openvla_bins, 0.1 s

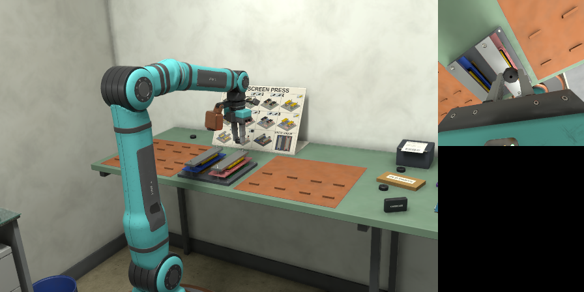R 78 -28 1770, 7 95 31, 64 20 -74, 30. Base. Camera 683, -7 -95 -32

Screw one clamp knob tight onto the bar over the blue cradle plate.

109 129 127 128 115 125 57 128 128 128
